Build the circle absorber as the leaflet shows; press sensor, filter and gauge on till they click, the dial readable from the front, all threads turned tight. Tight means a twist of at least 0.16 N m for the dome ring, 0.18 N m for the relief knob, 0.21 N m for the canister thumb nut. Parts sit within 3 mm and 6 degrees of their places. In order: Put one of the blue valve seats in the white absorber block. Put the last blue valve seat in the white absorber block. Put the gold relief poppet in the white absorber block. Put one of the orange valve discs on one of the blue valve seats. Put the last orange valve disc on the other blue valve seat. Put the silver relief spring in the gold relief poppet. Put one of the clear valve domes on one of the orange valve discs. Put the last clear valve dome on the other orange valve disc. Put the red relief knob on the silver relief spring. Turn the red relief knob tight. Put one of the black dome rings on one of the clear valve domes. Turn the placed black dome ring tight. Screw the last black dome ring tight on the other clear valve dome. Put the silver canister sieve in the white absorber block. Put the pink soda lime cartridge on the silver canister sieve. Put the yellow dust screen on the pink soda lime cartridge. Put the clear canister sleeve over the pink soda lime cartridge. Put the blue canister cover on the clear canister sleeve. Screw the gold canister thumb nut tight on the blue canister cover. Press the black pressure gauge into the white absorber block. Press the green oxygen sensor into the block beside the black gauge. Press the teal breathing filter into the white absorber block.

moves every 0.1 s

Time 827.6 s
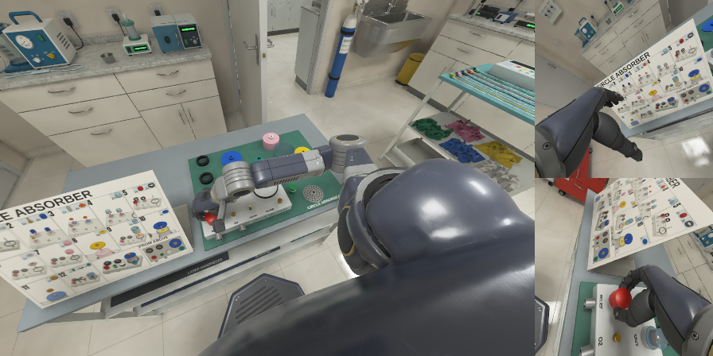C555 R453638307500600499402501521034t515523624i523572625m506572625r490541557l479541552e551593332 L381583245500600500550500413096t515512623i521394624m504394625r487393622l472396602e389594178 E470554

R501499499501552500500
R501499499501554500500e451531484
R501499500501555501500m499491498r500502499
R501499500501552500500e447520479
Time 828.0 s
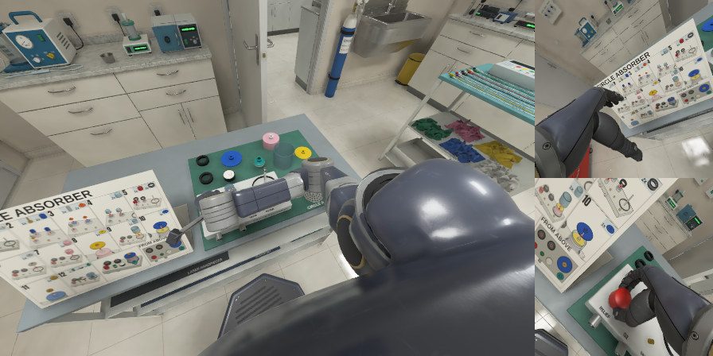C555 R453638307500600499446501584035t515522624i523572625m506571625r490542556l478542551e532607324 L381582245500600500550500413096t515512623i521394624m504394625r487393622l472396602e389594178 E470554

R501499499501533500500
hold
R502499500
R502499500500500500500
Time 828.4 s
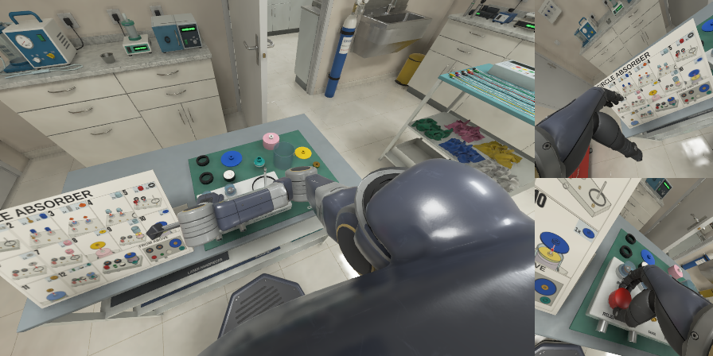C555 R453638307500600500473500596034t515522624i523572625m506571625r490543556l478542551e524610321 L381583245500600500550500413096t515512623i521394624m504394625r487393622l472396602e389594178 E470554

Rt501512497i500493499m500494498
R501498500t500504500i500498500m500498500
R501498500500496500500t499499500i500501500m500501500
R501498500500477501500t499498500i499502500m500502500
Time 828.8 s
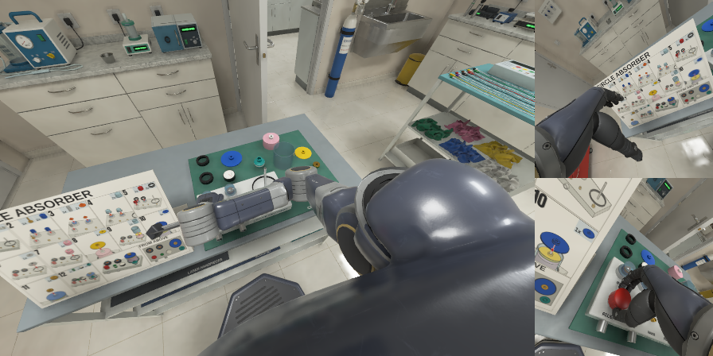C555 R453638307501600500471500596037t516521625i524573625m506572626r490543556l478542551e524610321 L381583245500600500550500413096t515512623i521394624m504394625r487393622l472396602e389594178 E470554

R501498500500457501500t500498500i500503500m500504500e544484519
R502499500500448500500
R502500499500447500500t500499500i500500499e552472518
R502500499499448500500i500499500r500499501l500499501
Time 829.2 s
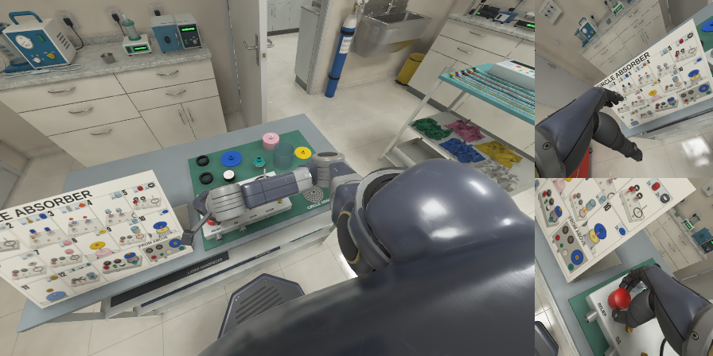C555 R452638307501600500415500553042t516519625i523575625m506576626r490543556l478542551e544601329 L381582245500600500550500413096t515512623i521394624m504394625r487393622l472396602e388594178 E470554

R502500499499449500500i500500501r500499502
R501499499499453501500i500501501r500497504l501498505
R500498500499458501500
R500499501499460501500r500499503
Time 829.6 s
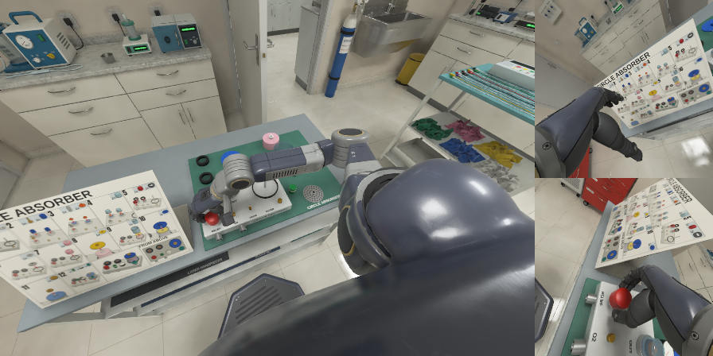C555 R453638307501600500401501485043t516518624i523576626m506576626r490540560l479539555e552586334 L381582245500600500550500413096t515512623i521394624m504394625r487393622l472396602e388594178 E470554

R500499500499460501500r500500503
R500499500500459501500r500501503l500500502
R501499499500455501500r500500503
R501499498499450500500m501500500l500500502
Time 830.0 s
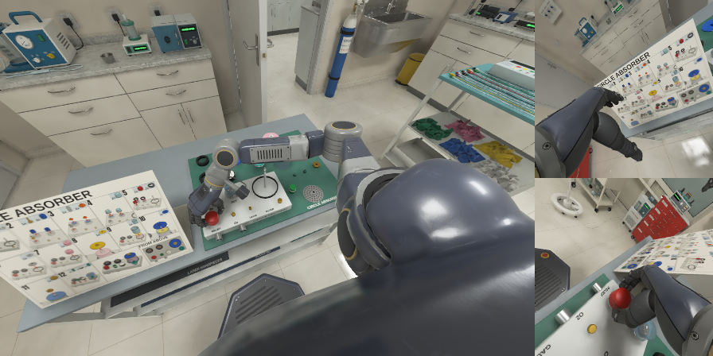C555 R453638307500600501423501437043t516518624i523576626m506576626r490541563l479539557e545584336 L381582245500600500550500413096t515512623i521394624m504394625r487393622l472396602e388594178 E470554

R501499499500447500500r500500502l500500502e453496503
R500499499500446501500r500500502
R500499499500446501500e446489497
R501500499500446500500
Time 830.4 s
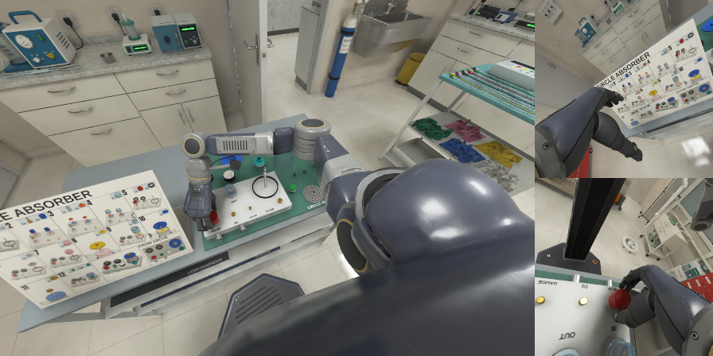C555 R453637307500600500502500400043t516518624i523576626m507576626r490541565l478539559e524581336 L381582245500600500550500413096t515512623i521394624m504394625r487393622l472396602e389594178 E470554

R502500500500458500500t500502500i500498500m500499500e457489492
R501501500500480500500t500506499i500496499m500496499
R502501500501507500500t500513498i500493499m500494498r500500497l501500498
R503501500501534500500t501517496i499492498m499492497e531508507
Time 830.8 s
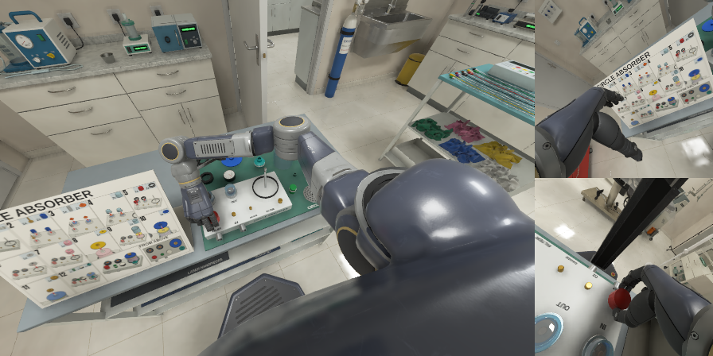C555 R453638307500600500533500405037t515521624i524573625m507572625r490541565l478539559e516579335 L381583245501600500550500413096t515512623i521394624m504394625r487393622l472396602e389594178 E470554

R503501500500549500500t502517497r500500497l501501497
R502500499500554500500t503517497i499492499m500493499r500500497e553511505
R502500499500555500500t504516497l500500498
R502500499500555500500r500500497l500500498e551504499
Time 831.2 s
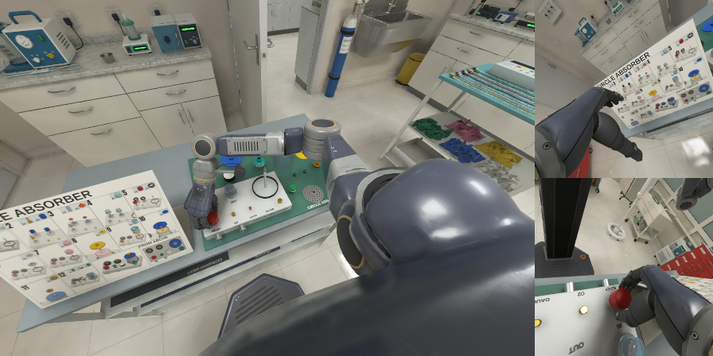C555 R452638307500600500467501406035t514523624i523572625m506572625r490541561l479540556e536583337 L381582245500600500550500413096t515512623i521394624m504394625r487393622l472396602e389594178 E470554

R502500499500552501500l500500498
R502500499500546501500r500501497l500501498
R502501499500542500500
R502501499500540500500t504516496r500501498l500501498e515503496
